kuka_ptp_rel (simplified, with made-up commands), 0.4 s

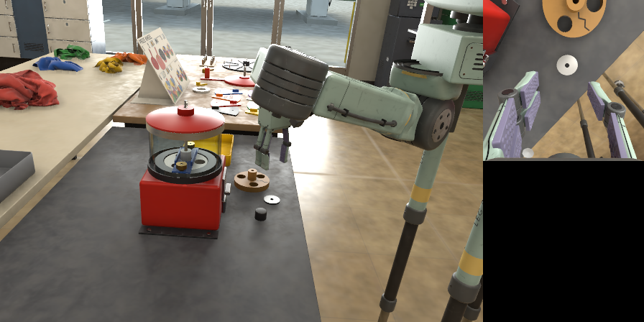R joints -41 106 84 139 -105 -82 -44, 496 -160 129, 0 1 -100, -80 -60 0, 60. Torso joints 614. Base. Camera 568 794 554, 1 -91 -42, -100 -4 6

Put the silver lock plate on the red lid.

PTP_REL {A1 2.68, A2 -3.44, A3 10.66, A4 1.48, A5 10.67, A6 4.32, A7 -3.86}
